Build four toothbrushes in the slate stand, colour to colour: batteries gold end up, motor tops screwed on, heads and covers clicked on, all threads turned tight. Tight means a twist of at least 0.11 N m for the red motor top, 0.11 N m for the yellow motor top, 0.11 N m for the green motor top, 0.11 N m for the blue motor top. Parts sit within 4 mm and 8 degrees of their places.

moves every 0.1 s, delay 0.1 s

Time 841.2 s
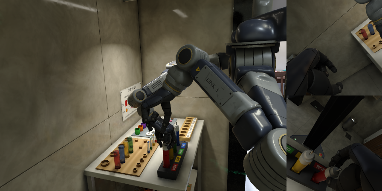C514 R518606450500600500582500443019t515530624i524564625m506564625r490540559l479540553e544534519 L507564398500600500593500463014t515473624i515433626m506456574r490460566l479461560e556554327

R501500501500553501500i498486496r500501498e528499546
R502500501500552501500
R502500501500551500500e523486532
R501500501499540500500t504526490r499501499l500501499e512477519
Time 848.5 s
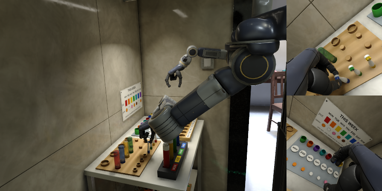C514 R546563570500600500407500537050t515515624i523579625m507579625r490540566l479539560e648523554 L499620493500600500594500465001t515465625i516443627m506456574r490460566l479461560e515564404

Lt500494498i501507497m500500499r500500499l500500499
Lt501488496i502511495m500500497r500500497l500500498
L500498498t502484494i503515494l501500497
L500489498m500500497r500500497
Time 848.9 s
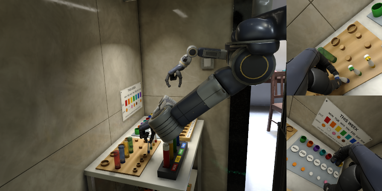C514 R546563570500600500407500537050t515515624i523579625m507579625r490540566l479539560e648523554 L499620493500600500594500465000t515464625i516445626m506456572r490460564l479461558e515564404

L502477499t502485495i502516494m500500497r500500497l501499497
L512465500500498500500m500500497r500500497e494490508
R501499498 L523457502500497500500m500500497r500500497l500500498e494487515
L532454503500496500500m500500497r500500497l500500498e497486522
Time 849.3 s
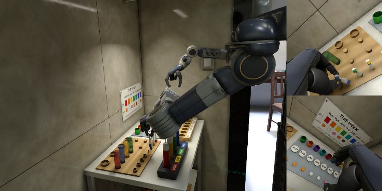C514 R546563570500600500407500537050t515515624i523579625m507579625r490540566l479539560e648524554 L504606494500600500594500467000t514464624i516445626m506456568r490460560l479460555e513560407

L538455504500495500500e501486528
L541457504499495500500t503485495m500500497r500499497l500499498e505486533
L543459504499495500500e509486536
L544463504500494500500e513486537
